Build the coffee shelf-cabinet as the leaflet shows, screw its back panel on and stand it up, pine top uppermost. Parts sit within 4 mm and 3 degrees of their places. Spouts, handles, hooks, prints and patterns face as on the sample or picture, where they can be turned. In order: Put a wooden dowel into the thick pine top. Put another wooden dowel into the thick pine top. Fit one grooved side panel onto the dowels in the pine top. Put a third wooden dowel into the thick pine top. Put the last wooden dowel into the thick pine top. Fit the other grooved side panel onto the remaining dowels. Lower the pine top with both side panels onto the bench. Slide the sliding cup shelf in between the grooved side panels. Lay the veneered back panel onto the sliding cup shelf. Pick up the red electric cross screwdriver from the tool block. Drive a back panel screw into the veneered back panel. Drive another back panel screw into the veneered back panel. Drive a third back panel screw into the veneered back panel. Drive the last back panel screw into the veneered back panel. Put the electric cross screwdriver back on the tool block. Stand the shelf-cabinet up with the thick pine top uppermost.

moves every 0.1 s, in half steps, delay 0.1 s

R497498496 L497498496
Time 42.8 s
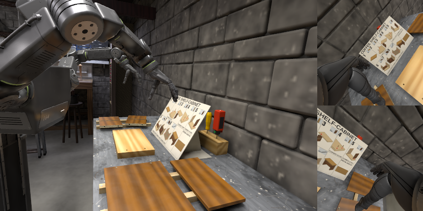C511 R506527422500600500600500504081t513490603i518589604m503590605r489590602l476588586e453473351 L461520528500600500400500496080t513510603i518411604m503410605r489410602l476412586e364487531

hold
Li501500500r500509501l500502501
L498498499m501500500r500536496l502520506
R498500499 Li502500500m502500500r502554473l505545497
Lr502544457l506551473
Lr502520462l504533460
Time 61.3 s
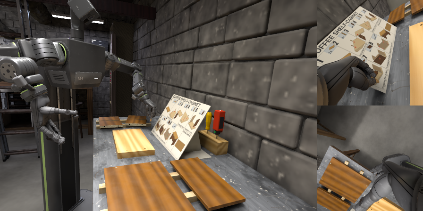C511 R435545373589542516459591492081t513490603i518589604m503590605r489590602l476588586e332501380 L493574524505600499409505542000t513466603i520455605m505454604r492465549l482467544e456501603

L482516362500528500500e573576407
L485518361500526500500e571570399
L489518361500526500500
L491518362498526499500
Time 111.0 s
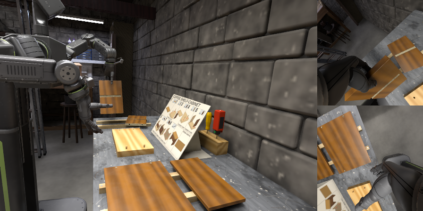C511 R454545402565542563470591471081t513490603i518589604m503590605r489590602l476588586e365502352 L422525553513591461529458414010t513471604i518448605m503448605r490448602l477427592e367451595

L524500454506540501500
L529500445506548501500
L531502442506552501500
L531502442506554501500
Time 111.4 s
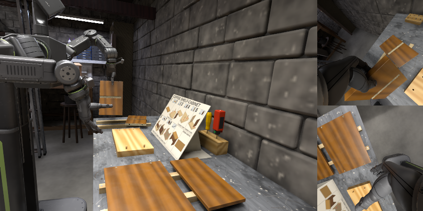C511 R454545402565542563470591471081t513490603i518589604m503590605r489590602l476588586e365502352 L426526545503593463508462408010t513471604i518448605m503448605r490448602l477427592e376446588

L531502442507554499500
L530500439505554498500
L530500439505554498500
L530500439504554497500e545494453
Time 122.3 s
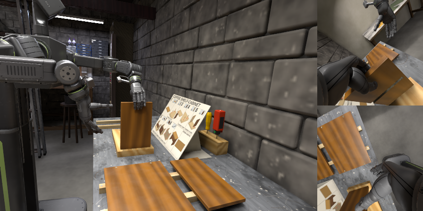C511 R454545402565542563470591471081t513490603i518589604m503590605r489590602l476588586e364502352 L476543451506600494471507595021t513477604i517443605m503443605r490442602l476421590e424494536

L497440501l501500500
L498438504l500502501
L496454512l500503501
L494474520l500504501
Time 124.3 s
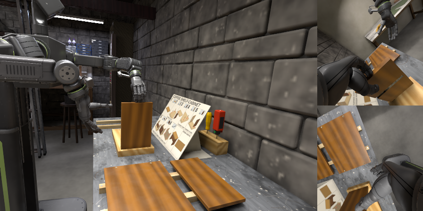C511 R454545402565542563470591471081t513490603i518589604m503590605r489590602l476588586e365501352 L476536457507599491470511595030t513483604i517441604m504440605r490438602l477436592e424492542

Li503495503
Li501497501m500498501
Lt500503501i501493502m500497501
Lt499511501i502487502m500490501r500511494l501505499
Lt500520500i502476502m501480502r501525479l503519492
Lt500523498i502473501m501477502r502527463l506531474
Lt500517498m501479499r502515465l504524462
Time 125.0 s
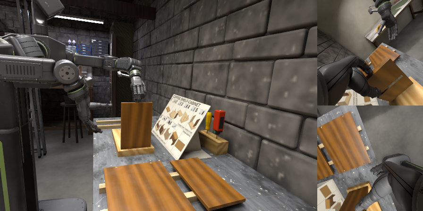C511 R454545402565542563470591471081t513490603i518589604m503590605r489590602l476588586e365502352 L475535457507599491470511595053t512497605i516437606m504426607r490458589l479450587e424492543

Li503482498r501504477l502511469
Li503490497m502495500l500501486
Li503494498r500500495l501500496
L496520500i504497499l500499497
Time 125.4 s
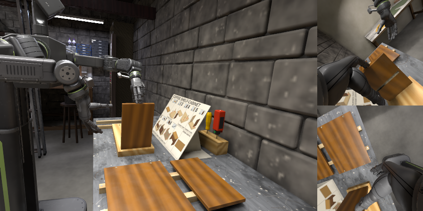C511 R454545402565542563470591471081t513490603i518589604m503590605r489590602l476588586e365502352 L476537457508599491470511595080t512510603i518409604m504407603r492467558l482468553e423493543

Li504499500m502505503
L496514500t500494501i503505502m501509503
L496498500t500489501i501511502m501514502
L497478501t500488501i500513503m500504501
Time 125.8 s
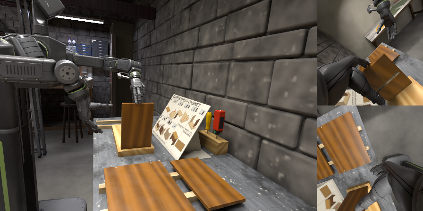C511 R454545402565542563470591471081t513490603i518589604m503590605r489590602l476588586e365502352 L475539457507599492471510595080t512507604i521410604m506410605r492467556l482467550e423493543

L496448507t500488500i499499500
L493444519502498501500t500489500
L491464547500492500500t500488500m500498500
L492494572500488500500t500486500e487490563
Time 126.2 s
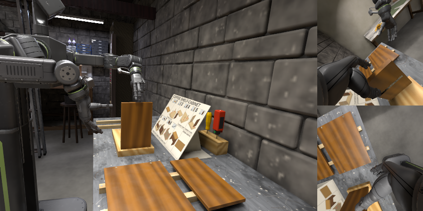C511 R454545401565542563470591471081t513490603i518589604m503590605r489590602l476588586e364502352 L475531458506600494470507595068t512492605i520412605m505411605r492467556l482467550e424489543

L492522597500484500500t501494500i500502501m500503501r500500499e478498585
L490536614500480500500t501485497i500509502m500511500r500500498l500500499e471502595
L488544622499478502500t500496500i500505501m500505500r500499500l501500500
L488544627499476502500t500497500i500508499m500507499
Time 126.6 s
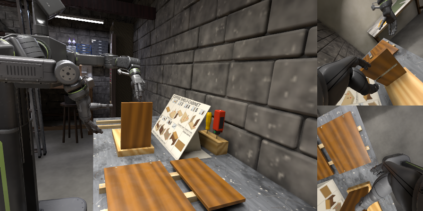C511 R455545402565542563470591471081t513490603i518589604m503590605r489590602l476588586e364502352 L474535475507600495460508591048t513478604i520418606m505418606r492467555l482467549e420488557

L488546627499476502500i500508499m500509500r500500501l500500501
L489544625501474503500i500509499m500512500e447516583
L487546624501474503500i500511500m500512500e443510579
L490546623501472503500i500512500m500512500e442512571
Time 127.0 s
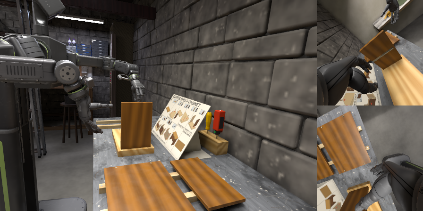C511 R454545402565542563470591471081t513490603i518589604m503590605r489590602l476588586e364502352 L472543497507600495447508584038t513478604i520427605m505428605r492466556l482467550e411491573

L489546625500470500500i500512500m500512500e440510568
L489546625499468502500t500499500i500504500m500504500
L487546624499466502500t501484496i499506499m500506498r500500498l500500498
L489546625501466503500t500501500i500502500m500502500r500500499l501500500
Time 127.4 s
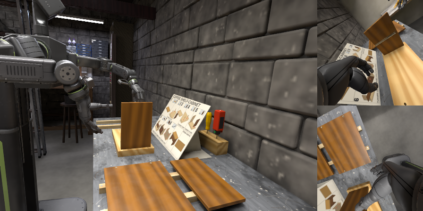C511 R454545402565542563470591471081t513490603i518589604m503590605r489590602l476588586e364502352 L471551518507600496433508573026t513477604i520439605m505439605r492466556l482467550e401493586

L489546625502464501500t500498500i500503500m500503500
L489546625502460501500t501491497i500508499m500507499r500499499l500500499
L487546624499456502500t500502500i501500500m500501500r500500501l500500501e443508536
L488546622499454502500t499507501i501500500l500500501
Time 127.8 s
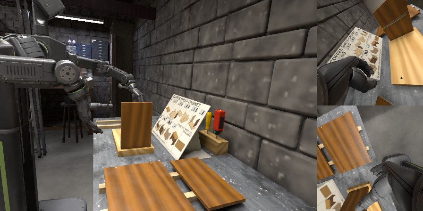C511 R454545402565542563470591471081t513490603i518589604m503590605r489590602l476588586e364502352 L469559540507600497418507556010t514468602i519445605m505445604r492466554l482467549e390496594

L490546623499452502500i500498501m500498501l500500501
L490546623501450503500
L489546625501446503500
L490546623499446502500
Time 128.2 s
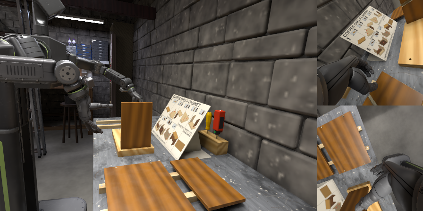C511 R454545402565542563470591471081t513490603i518589604m503590605r489590602l476588586e364502352 L468567561506600498405506530022t512478604i520443606m505443605r492466556l482467550e381498599

L491544617500446500500
L491540608500450500500
L493532587502460501500
L493524564502470501500
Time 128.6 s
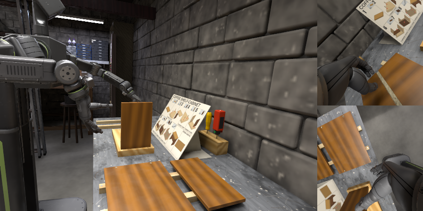C511 R454545402565542563470591471081t513490603i518589604m503590605r489590602l476588586e364502352 L466575581505600499400505499022t512478604i520444606m505443605r492466556l482467550e375502601

L495512536
L496504516500492500500
hold
hold
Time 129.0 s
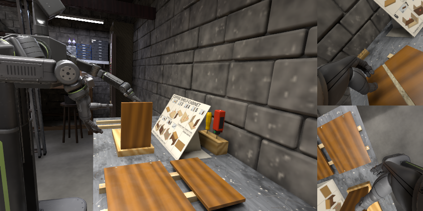C511 R454545402565542563470591471081t513490603i518589604m503590605r489590602l476588586e364502352 L466577587505600500401505489022t512478604i520444606m505443605r492466556l482467550e374503601

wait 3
L501500498
hold
L499500497
hold
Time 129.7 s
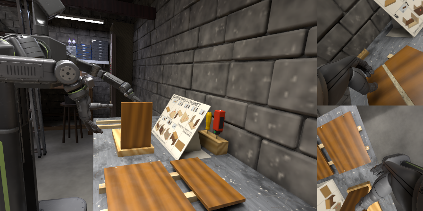C511 R454545402565542563470591471081t513490603i518589604m503590605r489590602l476588586e364502352 L466577587505600500401505489022t512478604i520444606m505443605r492466556l482467550e374503601

L498498499
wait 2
B505505497
B514513492
B524523486
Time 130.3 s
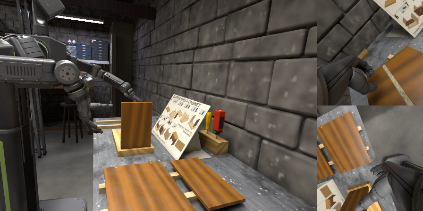C511 R454545402566542563470591471081t513490603i518589604m503590605r489590602l476588586e365502352 L467577587505600500401505490022t512478604i520444606m505443605r492466556l482467550e375504601

B533530481
B541537476
B546541473
B548543472
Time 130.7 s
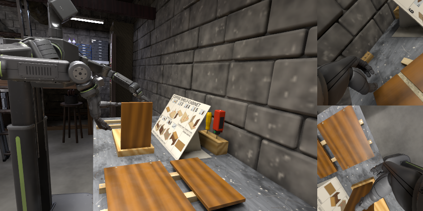C511 R462545412569542559468591473081t513490603i518589604m503590605r489590602l476588586e369502365 L485577596505600500400505496022t512478604i520444606m505443605r492466556l482467550e391504613

B547543473
B545541474
B540537476
B534531480
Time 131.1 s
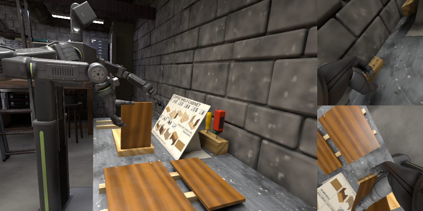C511 R473545424574542553466591475081t513490603i518589604m503590605r489590602l476588586e375502385 L510578606505600499400505503022t512478604i520444606m505443605r492466556l482467550e418504631

B525523485
B515514491
hold
hold
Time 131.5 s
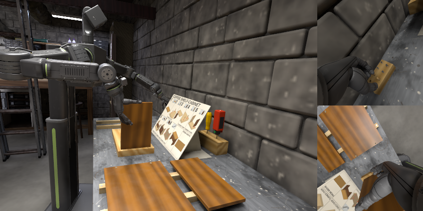C511 R478545430576542550465591476081t513490603i518589604m503590605r489590602l476588586e379502396 L523578610504600499400504507022t512478604i520444606m505443605r492466556l482467550e434503639

hold
hold
hold
hold
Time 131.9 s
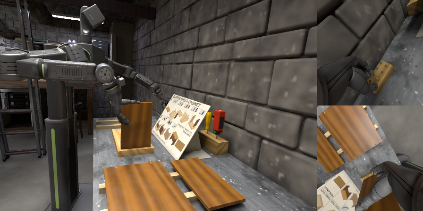C511 R477545429576542550465591477081t513490603i518589604m503590605r489590602l476588586e380502396 L522577609505600499400505507022t512478604i520444606m505443605r492466556l482467550e434503639

hold
hold
hold
hold
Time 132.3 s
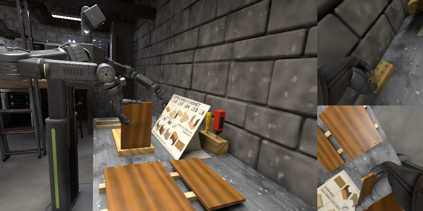C511 R477545429576542550465591477081t513490603i518589604m503590605r489590602l476588586e380502396 L522577609505600499400505507022t512478604i520444606m505443605r492466556l482467550e434503639

hold
L504504502500508500500
L508508502500516500500
L513514505500530500500
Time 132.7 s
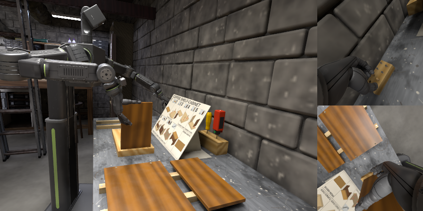C511 R477545429576542550465591477081t513490603i518589604m503590605r489590602l476588586e380502396 L523578609504600499401505510022t512478604i520444606m505443605r492466556l482467550e434503639

L520516506500538500500
L526518507501542498500
L528518508501542498500
L524514506501536498500
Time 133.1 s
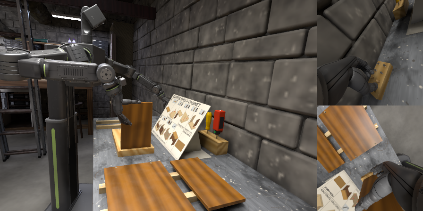C511 R477545429576542550465591477081t513490603i518589604m503590605r489590602l476588586e380502396 L526581610504600498405504531022t512478604i520444606m505443605r492466556l482467550e438503637

L514510503501528498500
L506506501499516497500
hold
L499500502500502500500
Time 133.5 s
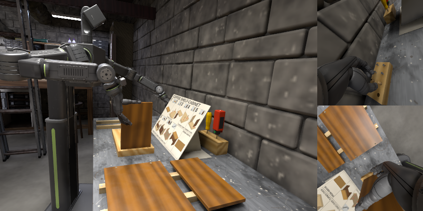C511 R477545429576542550465591477081t513490603i518589604m503590605r489590602l476588586e380502396 L529583611504600498411505545022t512478604i520444606m505443605r492466556l482467550e441508633

hold
hold
L497512501
L497526501
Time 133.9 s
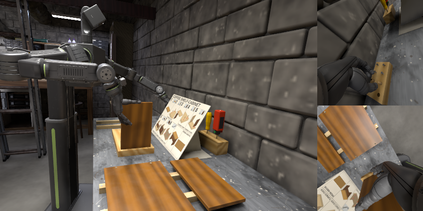C511 R477545429576542550465591477081t513490603i518589604m503590605r489590602l476588586e380502396 L529583611504600498411505545022t512478604i520444606m505443605r492466556l482467550e441508633

L497534501
L497534501
L497530501
L497526501
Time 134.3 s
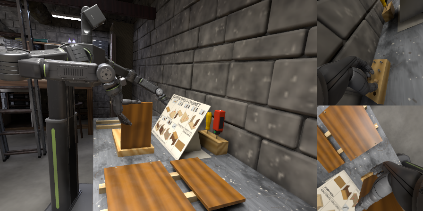C511 R477545429576542550465591477081t513490603i518589604m503590605r489590602l476588586e380502396 L529589611504600498411505545022t512478604i520444606m505443605r492466556l482467550e442512631

L497516501
hold
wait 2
Lt500497500i500504500m500503500
Lt500495500i500506500m500505500
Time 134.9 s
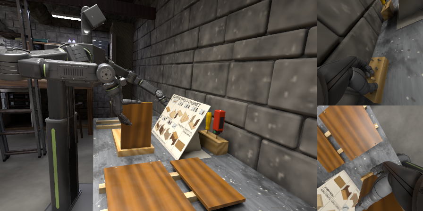C511 R477545429576542550465591477081t513490603i518589604m503590605r489590602l476588586e380502396 L529592611504600498411505545022t512478604i520444606m505443605r492466556l482467550e442514630

Li500506500m500505500
Lt500496500i500506500m500505500
Lt500496500i500505500m500505500
Lm500505500
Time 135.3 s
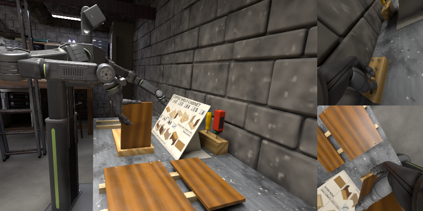C511 R477545429576542550465591477081t513490603i518589604m503590605r489590602l476588586e380502396 L529592611504600498411505545011t512473604i520450606m505449605r492466556l482467550e442514630

Lt500496500m500503500
Lt500498499i500502499m500501499
Lt501494498i500504498m500503498r500500498l500500498
Lt501494498i499506498
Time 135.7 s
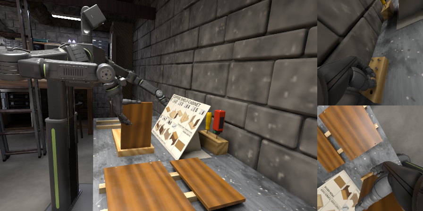C511 R477545429576542550465591477081t513490603i518589604m503590605r489590602l476588586e380502396 L529592611504600498411505545003t512470604i520454606m505453605r492466556l482467550e442514630

Lt501495499i499504499r500500497l501500498
Ll501500498
Lr500500498
Lr500500498l500500498
